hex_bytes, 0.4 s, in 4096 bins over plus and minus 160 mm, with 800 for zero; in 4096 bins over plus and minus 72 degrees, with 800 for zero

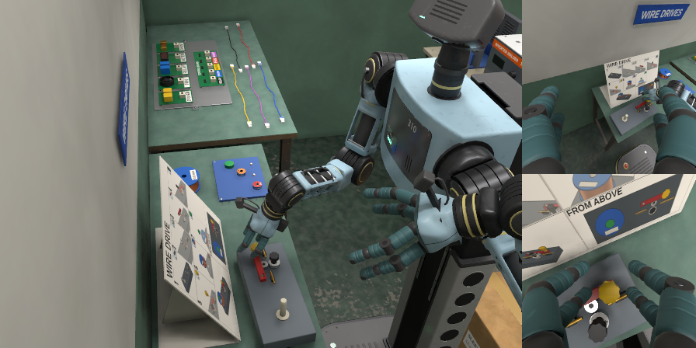R -16 960 912, -39 92 9, 22 0 98, 45, tips 18 -30 131, 19 30 131, -19 30 131, -19 -30 131. L 174 546 545, -81 51 30, 29 -10 95, 112, tips 19 66 131, 19 -66 131, -19 -66 131, -19 66 131. Base. Camera 1056, 1 62 78, 100 -1 0

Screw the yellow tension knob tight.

7E77AA7FF91C7FD56DA2F80081A8018007E88018007E3804800812801800800800800800800000800800800800800800800800800800800800800800800
